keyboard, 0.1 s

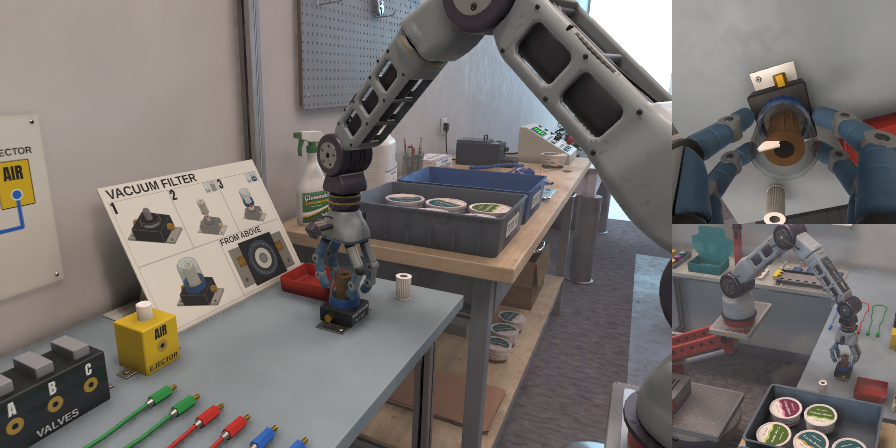R 15 376 915, 0 100 0, -71 0 71, 53, tips 19 -34 147, 18 34 147, -18 34 146, -18 -34 147. Camera 451, 0 27 96, 100 1 0

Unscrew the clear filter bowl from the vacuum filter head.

> e12
